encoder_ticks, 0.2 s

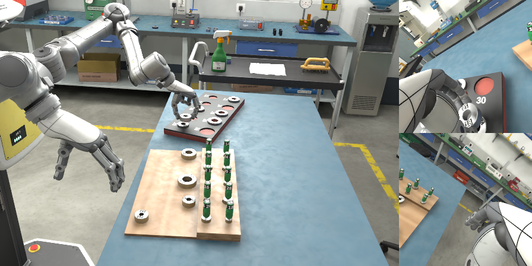R joints 51 94 -16 115 -91 87 -142, 495 -354 262, 0 0 -100, 100 0 0, 104, tips 9 -10 133, 25 112 135, 7 113 135, -11 113 131. L joints 92 92 -107 137 44 -66 102, 561 367 77, 3 1 -100, -93 -37 -3, 38, tips 14 -23 134, 25 -77 135, 7 -78 136, -12 -47 60. Torso joints 590. Base. Camera 795 -954 694, -12 88 -46, 99 15 3
2628,3113,1871,3355,1013,3036,437,104,9,-10,133,25,112,135,7,113,135,-11,113,131,3099,3093,828,3612,2553,1300,3205,38,14,-23,134,25,-77,135,7,-78,136,-12,-47,60,590,0,0,2048

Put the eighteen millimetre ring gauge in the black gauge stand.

2628,3113,1870,3355,1013,3036,437,104,9,-10,133,25,112,135,7,113,135,-11,113,131,3083,3132,835,3567,2571,1312,3186,24,14,-34,132,25,-72,134,7,-72,134,-11,-46,60,590,0,0,2048
